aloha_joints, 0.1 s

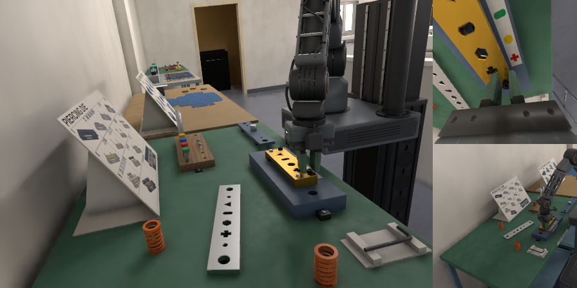R joints -54 30 116 0 34 -25, 299 327 79, 0 0 -100, -98 19 0, 17. Torso joints 569. Base. Camera 592 870 371, -14 -93 -34, -98 19 -11
[-0.940, 0.523, 2.027, -0.004, 0.592, -0.438, 0.18, 0.569, 0.000, 0.000, 0.000]

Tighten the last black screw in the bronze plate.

[-0.931, 0.530, 2.015, -0.004, 0.597, -0.939, 0.18, 0.569, 0.000, 0.000, 0.000]
